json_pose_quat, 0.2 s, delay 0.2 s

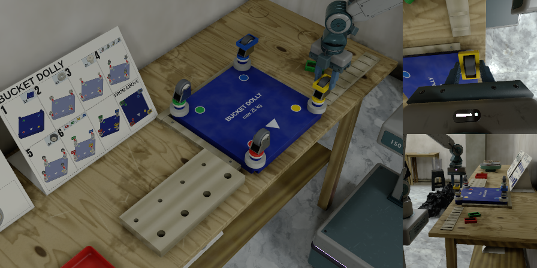R 262 -301 130, 0 1 -100, 2 100 1, 40. Base. Camera 1440 255 1200, -52 -46 -72, -67 74 1
{"arm": {"position": [0.262, -0.301, 0.130], "rotation": [0.002, 0.009, 1.000, 0.005], "gripper": 0.040}, "base": [0.000, 0.000, 0.000]}

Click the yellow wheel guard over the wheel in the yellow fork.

{"arm": {"position": [0.262, -0.300, 0.113], "rotation": [0.001, 0.009, 1.000, 0.006], "gripper": 0.026}}
